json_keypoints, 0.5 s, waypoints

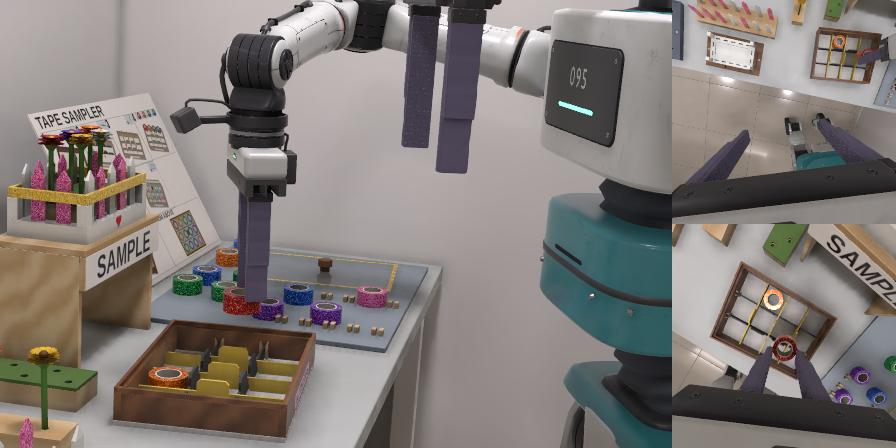R 474 -116 121, -2 -1 -100, 12 -99 0, 41. L 345 188 337, 0 0 -100, 0 -100 0, 128. Camera 557 1064 458, -15 -97 -21, -99 14 6
{"right": {"points": [475.9, -115.7, 240.6, 470.3, -85.8, 120.6, 477.5, -146.8, 120.8]}, "left": {"points": [345.0, 187.4, 456.5, 345.2, 113.5, 336.5, 345.0, 261.5, 336.6]}}

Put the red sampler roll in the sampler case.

{"right": {"points": [550.9, -35.9, 210.7, 538.2, -11.0, 90.7, 562.9, -61.1, 90.7]}, "left": {"points": [346.3, 187.7, 455.9, 346.3, 113.6, 336.0, 346.3, 261.6, 335.9]}}
